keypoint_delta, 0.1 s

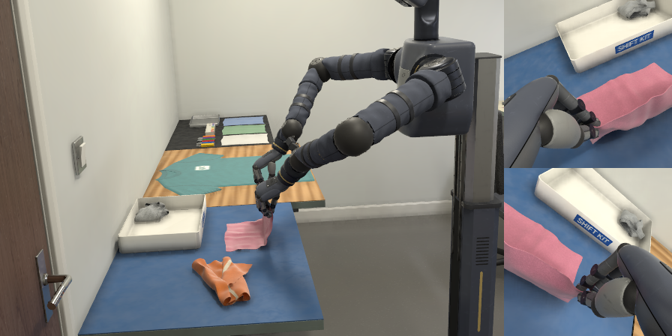R 13 623 2025, 1 100 -7, -100 1 -8, 0, tips 15 44 124, 23 53 126, 4 46 125, -12 47 121, -28 49 109. L 19 621 1797, 1 93 37, 100 -1 -3, 0, tips 13 -40 126, 21 -48 125, 4 -47 125, -12 -47 121, -27 -49 109. Base. Camera 748, -1 26 97, 100 6 0

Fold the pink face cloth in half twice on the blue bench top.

R513509500t501517493i497485494m500497498r500501500l500501500 L514511500500500501500500501t504477492i498511496m501506497r500500500l500500500 B500500500
